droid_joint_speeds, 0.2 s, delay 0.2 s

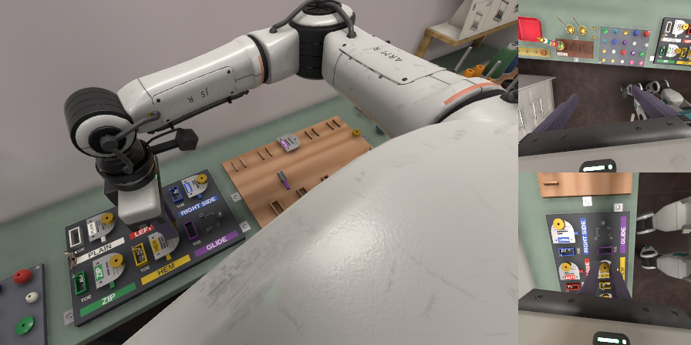R joints 85 25 -93 106 -96 87 -166, 403 -66 63, -1 -1 -100, -92 39 0, 23. L joints -1 120 14 105 122 -94 20, 357 421 304, 0 0 -100, 0 -100 0, 128. Torso joints 358. Base. Head -42 52. Camera 126 -50 509, 46 -41 -79, -67 -74 0

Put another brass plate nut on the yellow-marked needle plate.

[-0.03, 0.00, -0.03, -0.02, -0.04, -0.03, -0.01, 0.85, 0.00, 0.00, 0.00, 0.00, 0.00, 0.00, 0.00, 0.00, 0.000, 0.000, 0.000, 0.00, 0.00, 0.00]
